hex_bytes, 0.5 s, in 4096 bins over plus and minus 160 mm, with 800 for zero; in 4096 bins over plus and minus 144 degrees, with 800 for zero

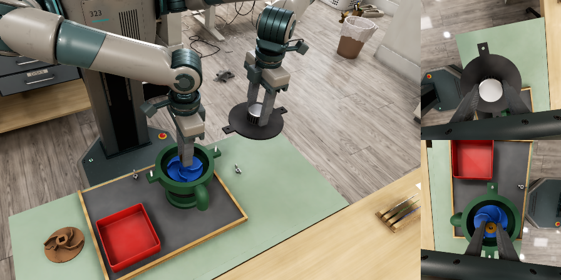R -35 613 533, 0 100 0, -39 0 92, 26. L 157 567 658, 0 100 0, 45 0 -90, 54. Base. Camera 781, 4 72 70, 100 -5 0

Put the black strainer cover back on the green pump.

7FA80581880280270DAE9800800800800800800A84800800800
